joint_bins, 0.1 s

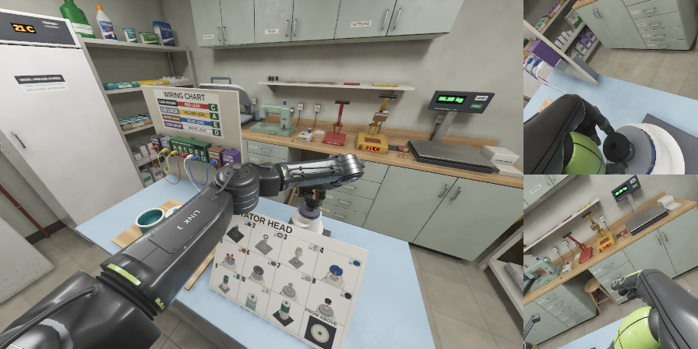R joints 65 104 -46 113 -57 36 -122, 442 -366 470, 40 83 -38, 90 -44 -4, 96, tips 15 -12 123, 21 106 124, 4 106 125, -13 107 122, -28 104 102. L joints 92 2 -94 52 59 -99 105, 631 72 220, 0 -1 -100, -54 -84 1, 21, tips 15 -22 125, 15 -72 125, 7 -44 74, -10 -40 66, -21 -39 60. Torso joints 457. Base. Camera 105 34 648, 77 35 -53, 41 -91 0

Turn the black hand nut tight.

128 128 128 128 128 128 128 255 128 128 128 128 128 128 128 128 128 128 128 128 128 128 128 128 137 128 144 126 136 118 43 128 129 128 128 129 128 128 128 128 128 128 128 128 128 128 128 128 128 128
